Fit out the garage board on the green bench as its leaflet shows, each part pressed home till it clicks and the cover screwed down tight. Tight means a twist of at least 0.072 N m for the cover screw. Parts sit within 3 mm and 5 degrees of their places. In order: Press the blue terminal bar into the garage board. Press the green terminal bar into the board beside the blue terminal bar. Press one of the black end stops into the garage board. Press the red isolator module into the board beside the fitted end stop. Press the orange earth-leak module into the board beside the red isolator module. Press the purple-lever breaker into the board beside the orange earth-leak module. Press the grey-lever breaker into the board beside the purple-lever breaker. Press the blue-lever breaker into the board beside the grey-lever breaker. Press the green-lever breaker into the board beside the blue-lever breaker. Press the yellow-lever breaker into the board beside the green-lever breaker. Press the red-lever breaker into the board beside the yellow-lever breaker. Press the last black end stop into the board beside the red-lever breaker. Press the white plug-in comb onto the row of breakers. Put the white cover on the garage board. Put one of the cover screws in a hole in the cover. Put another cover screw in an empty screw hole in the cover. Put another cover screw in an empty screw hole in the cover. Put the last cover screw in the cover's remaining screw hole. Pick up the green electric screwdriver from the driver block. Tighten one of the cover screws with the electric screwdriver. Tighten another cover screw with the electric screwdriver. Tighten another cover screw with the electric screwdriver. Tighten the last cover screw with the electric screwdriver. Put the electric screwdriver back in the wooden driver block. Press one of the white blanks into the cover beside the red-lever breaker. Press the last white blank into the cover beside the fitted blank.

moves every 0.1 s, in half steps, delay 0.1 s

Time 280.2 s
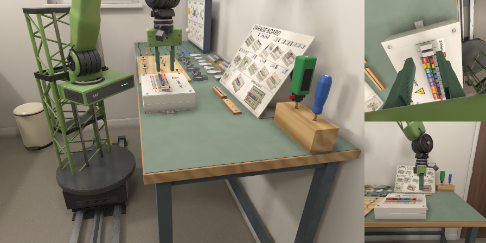C527 R485557464501600499402500482043e422417527

R501458498
R500476500
R500490500
hold
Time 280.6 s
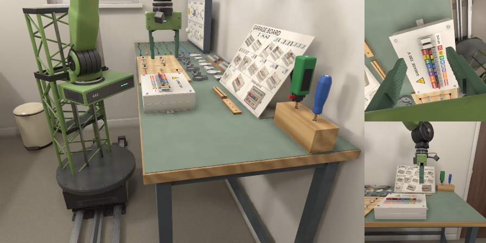C527 R485549464500600499402500482070e420415530

R500500500
hold
hold
hold
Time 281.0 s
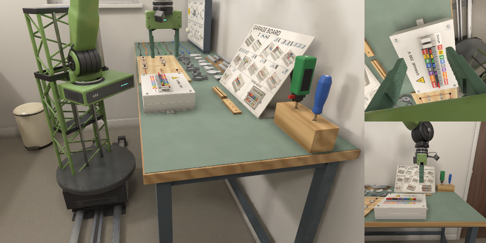C527 R485548464500600499402500482070e420415530

hold
hold
hold
hold
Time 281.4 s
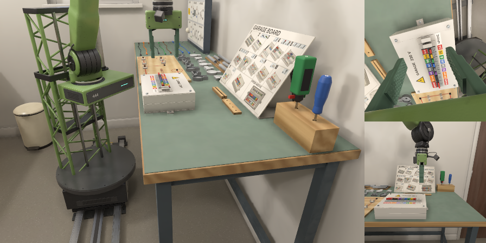C527 R485548464500600499402500482070e420415530

done
